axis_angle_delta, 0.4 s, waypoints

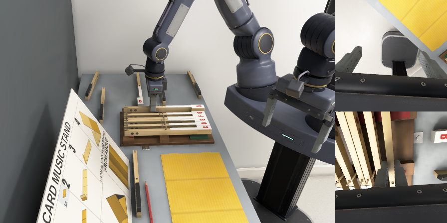R 375 -372 844, 0 0 -100, -58 -82 0, 11. L 428 145 1057, 0 0 -100, 0 -100 0, 110. Base. Camera 1021 337 1444, -60 -59 -54, -73 68 7

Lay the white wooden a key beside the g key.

right position: 0.0 -0.1 -1.3; rotation: 0.49 0.87 -0.03 0.1; gripper: 2.6
left position: 0.0 0.0 0.0
